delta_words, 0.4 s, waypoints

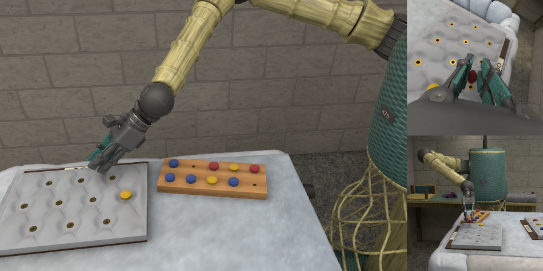R -277 580 665, -70 68 -24, -33 0 95, 19. Camera 681, 0 60 80, 100 0 0

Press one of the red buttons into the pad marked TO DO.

R right 11 down 12 away 10 close 19
